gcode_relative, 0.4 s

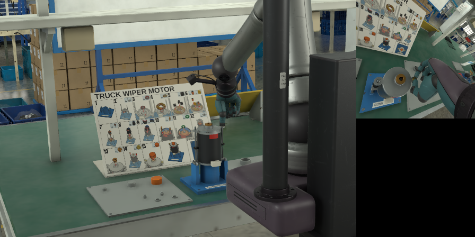R 561 -32 180, 2 0 -100, 86 -50 2, 0, tips 18 36 106, 20 57 108, 6 44 69, -10 42 61, -22 40 56. Base. Camera -1074 770 662, 90 -36 -24, -38 -93 -3

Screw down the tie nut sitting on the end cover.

G91 G1 X-1.0 Y1.2 Z0.7 A0.0 B0.1 C-15.7 S0.0
M100 (thumb) -1.4 -8.6 3.5
M100 (index) -0.2 9.9 4.1
M100 (middle) 0.1 0.0 -0.3
M100 (ring) -0.4 0.0 0.0
